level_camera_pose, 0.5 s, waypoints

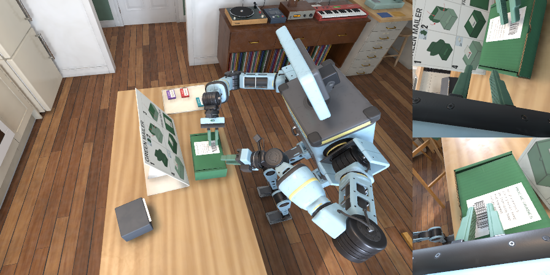R 45 839 619, 5 65 -76, -100 0 -6, 20. L 94 763 480, -79 52 32, 57 82 9, 32. Base. Camera 933, 1 79 61, 100 -1 0
R511710405505565424400500494020 L523691370421552532557582509032 B500500500

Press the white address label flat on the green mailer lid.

R507694420496565424400500505080 L519682361421552532557582509080
